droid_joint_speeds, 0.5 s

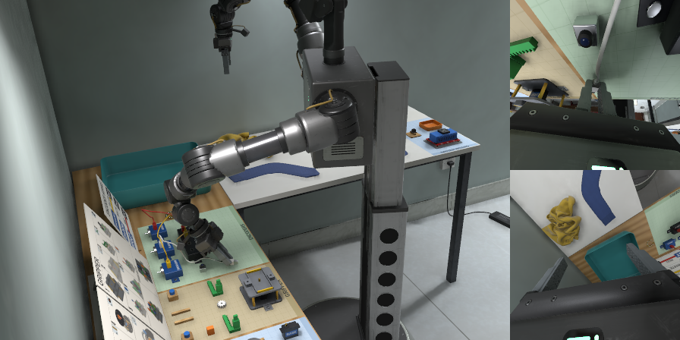R joints -13 136 15 109 -69 40 128, 410 -483 456, 0 0 -100, 0 100 0, 110. L joints 80 13 -126 75 -70 28 -37, 414 202 28, -55 6 -83, -13 -99 1, 12. Torso joints 798. Base. Camera 247 1624 1074, 4 -89 -46, -100 -1 -7

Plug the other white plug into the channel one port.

[-0.01, 0.00, 0.00, -0.01, 0.00, 0.00, 0.00, 0.00, 0.20, 0.30, 0.16, 0.57, 0.23, -0.45, -0.09, 1.00, 0.000, 0.000, 0.000, 0.000]
